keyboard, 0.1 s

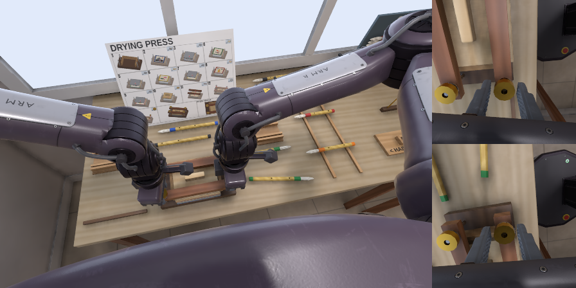R 41 574 221, 0 100 0, 12 0 -99, 37. L -151 575 183, 0 100 0, 2 0 -100, 37. Base. Head -12 59. Camera 1455, 0 86 51, 100 0 0

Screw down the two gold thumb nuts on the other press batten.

R> q12 L> q12
